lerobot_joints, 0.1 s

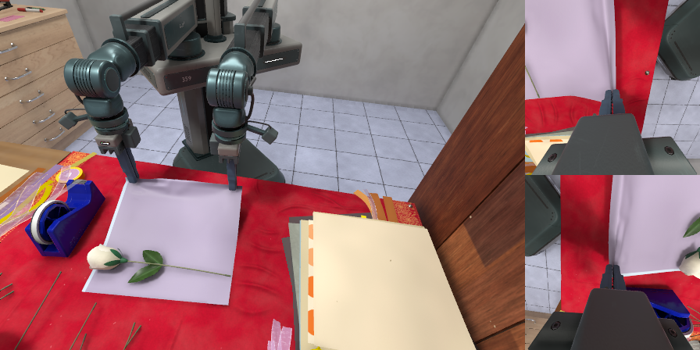R joints 39 41 41 0 -90 -91, 426 -476 719, 0 0 -100, 79 -62 0, 2. L joints -41 145 153 0 -90 -87, 576 -288 719, -1 1 -100, -79 62 1, 2. Torso joints 469. Camera 960 -498 1158, -58 45 -68, 58 82 5
{"right_j1.pos": 39.0, "right_j2.pos": 41.2, "right_j3.pos": 41.1, "right_j4.pos": -0.2, "right_j5.pos": -89.7, "right_j6.pos": -90.9, "right_grip.pos": 2, "left_j1.pos": -41.0, "left_j2.pos": 144.6, "left_j3.pos": 153.3, "left_j4.pos": 0.0, "left_j5.pos": -90.5, "left_j6.pos": -86.9, "left_grip.pos": 2, "t1.pos": 468.5}

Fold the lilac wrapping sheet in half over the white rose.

{"right_j1.pos": 39.0, "right_j2.pos": 41.3, "right_j3.pos": 41.3, "right_j4.pos": -0.2, "right_j5.pos": -89.7, "right_j6.pos": -90.9, "right_grip.pos": 0, "left_j1.pos": -41.0, "left_j2.pos": 144.6, "left_j3.pos": 153.3, "left_j4.pos": 0.0, "left_j5.pos": -90.5, "left_j6.pos": -86.9, "left_grip.pos": 0, "t1.pos": 496.4}
